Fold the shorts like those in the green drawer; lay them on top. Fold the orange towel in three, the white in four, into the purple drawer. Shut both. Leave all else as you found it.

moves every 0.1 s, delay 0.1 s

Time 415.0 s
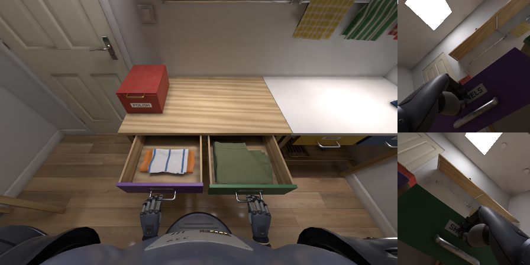C552 R556666283501534594500406534000t514543624i522552626m504551625r487551622l473552610e609614231 L454666285501534594500594466000t515457623i522447625m504449625r488449622l473447610e450613182 E500552

hold
Lt501497500i499503499
R500500501 L500500501
R500501505 L500500505
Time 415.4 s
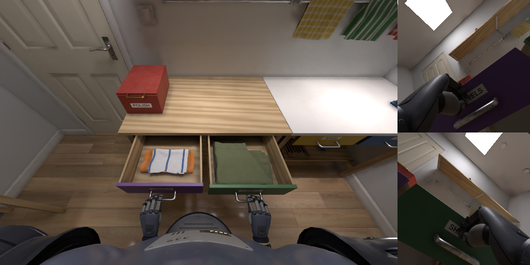C552 R556666283501535594500406535000t514543624i522552626m504551625r487551622l473552610e609614231 L454666285501534594500594466000t515457623i522447625m504449625r488449622l473447610e450613182 E500552

R499501509e499501498 L499500509e493505504
R499501511e499501496 L499501511e490506505
R500500510e499501498 L500501511e491506505
R500500512e499501502 L500501512e493506506
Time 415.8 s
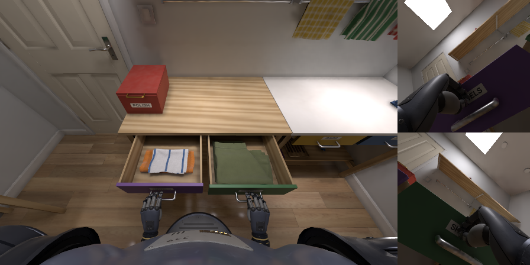C552 R556666286501535594500406535000t514543624i522552626m504551625r487551622l473552610e608614231 L454666288501534594500594466000t515456624i521447625m504449625r488449622l473447610e448614183 E500552

R500500514i499497499 L500500514t500498499e492507507
R500501520 L500500516i500502500e490508509
R501502527t501504498i500501500 L500502523e488510512
R501502532500501500500 L500503530e487512516
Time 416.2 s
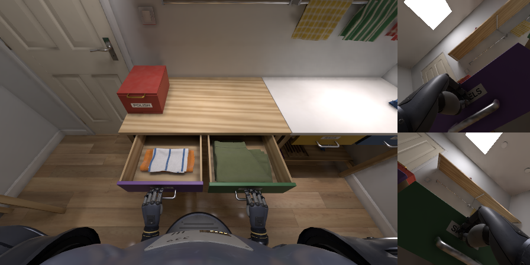C552 R556665292501534594500406534000t513541624i521548625m504550625r487551622l473552610e609614234 L454665294501533594500594467000t514458624i521450624m504449625r488449622l473447610e444617187 E500552

R501502534t501504498 L500503533e487513519
R501502534 L500502532t501497499e487513520
R501502534 L500502532i500498500e488513520
R501502534 L500502532e488512521
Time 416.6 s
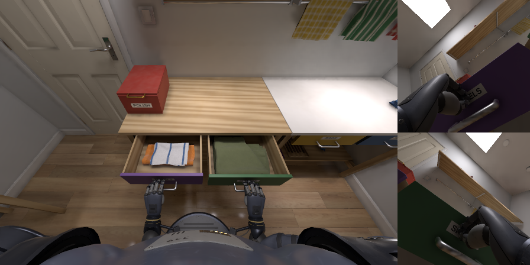C552 R556665301501534594501406534000t513541624i521548624m504550625r487551622l473552610e608614237 L454665304501533594500594467000t514459624i521450625m504449625r488449622l473447610e439621193 E500552

R501502535t501503499i501502501 L500502532e488511522
R501502535 L500502532e490511523
R501502534 L500503532t501497498
R501502534 L500503532
